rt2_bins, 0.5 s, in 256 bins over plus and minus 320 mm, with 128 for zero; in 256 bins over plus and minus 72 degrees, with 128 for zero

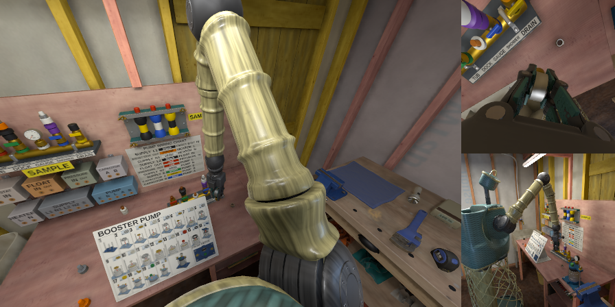R 513 -431 173, -1 0 -100, -96 -26 1, 19. Base. Head -49 35. Camera 107 -67 822, 53 -62 -58, -76 -65 0

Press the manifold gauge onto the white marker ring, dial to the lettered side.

0 160 134 154 128 128 221 254 128 128 128 128 128
